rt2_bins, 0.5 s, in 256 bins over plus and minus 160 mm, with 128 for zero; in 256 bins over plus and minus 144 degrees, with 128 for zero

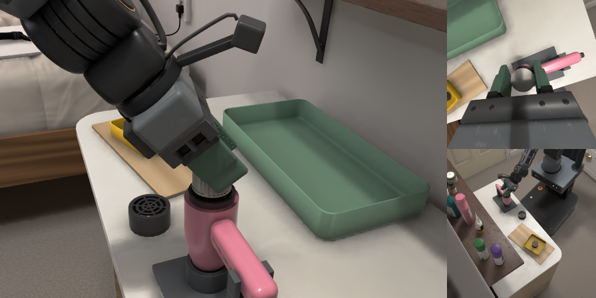R 535 -60 178, 57 -30 -77, -48 -88 -1, 41. Camera 291 -350 403, 57 66 -49, 78 -63 5

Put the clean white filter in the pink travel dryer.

0 128 128 118 128 128 128 153
